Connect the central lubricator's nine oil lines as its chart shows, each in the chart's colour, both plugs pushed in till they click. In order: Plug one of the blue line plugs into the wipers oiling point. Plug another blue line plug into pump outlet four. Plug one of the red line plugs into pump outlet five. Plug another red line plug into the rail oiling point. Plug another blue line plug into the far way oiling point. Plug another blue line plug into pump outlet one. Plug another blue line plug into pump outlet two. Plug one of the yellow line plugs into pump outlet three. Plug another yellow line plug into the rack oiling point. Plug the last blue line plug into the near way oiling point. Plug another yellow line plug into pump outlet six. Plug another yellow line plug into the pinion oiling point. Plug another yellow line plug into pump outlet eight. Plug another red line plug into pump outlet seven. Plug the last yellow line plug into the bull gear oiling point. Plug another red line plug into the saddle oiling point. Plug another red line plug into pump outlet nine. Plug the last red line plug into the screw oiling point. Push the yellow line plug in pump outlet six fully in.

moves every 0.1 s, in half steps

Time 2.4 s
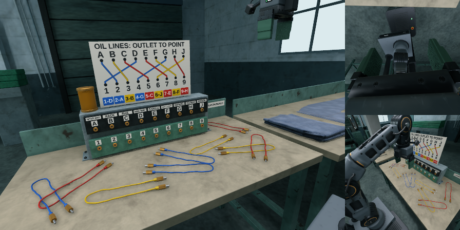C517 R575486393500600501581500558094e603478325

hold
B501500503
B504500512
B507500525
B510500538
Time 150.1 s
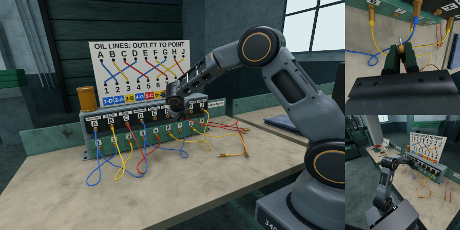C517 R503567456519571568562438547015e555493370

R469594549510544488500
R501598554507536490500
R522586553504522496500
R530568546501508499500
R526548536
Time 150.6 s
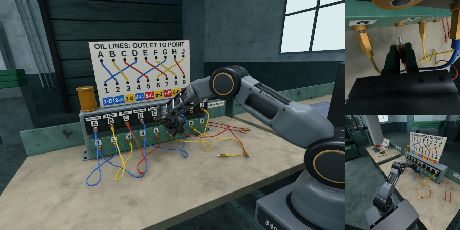C517 R505590469539566565567432529015e540516385

R520530525
R512514513
hold
hold
hold
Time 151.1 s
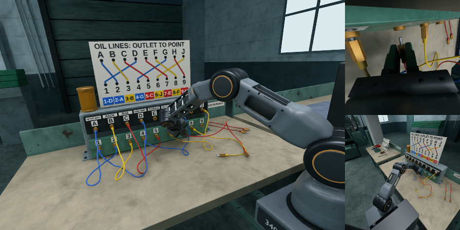C517 R507592471539566565567432530015e541518388

hold
hold
hold
hold
hold
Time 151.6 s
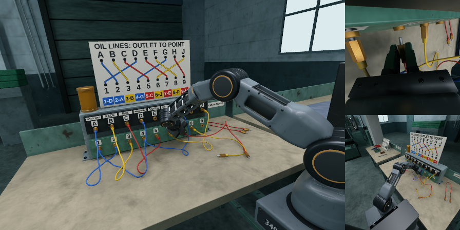C517 R507592471539566565567432530015e541518388

hold
hold
hold
hold
R500502503
R498502504
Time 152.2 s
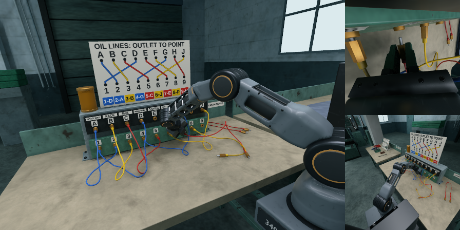C517 R507592472538566565567432530015e541519388

R498500507501500501500
R498500507
R497500508
R495500510
R495498510
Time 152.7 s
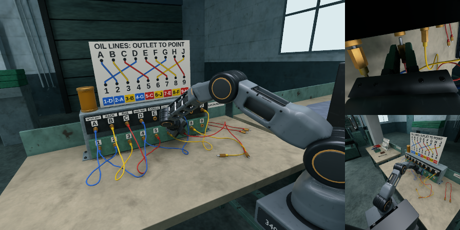C517 R506593474538566565567432529015e540520389

R495500510
R495500510
R494500511
R493500513
R493500513503500500500
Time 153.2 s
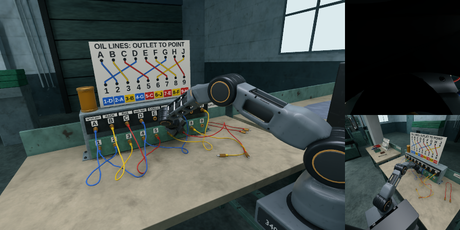C517 R505592476539566564567432529015e540523390

R492500515
R491500517501498501500
R492500515
R494500511
R495500510
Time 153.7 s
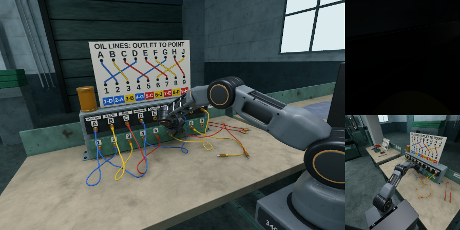C517 R504592477539566564567432528015e539525391

R497500506
R499500501
R499500499
R500500497
hold
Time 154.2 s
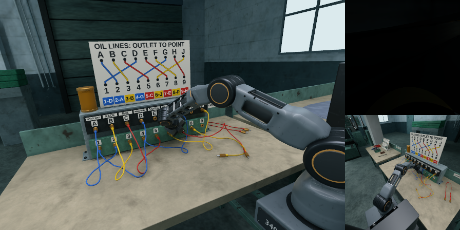C517 R504592477538565565567432529015e540524390

hold
R500500500500500500516
R499500501
hold
hold
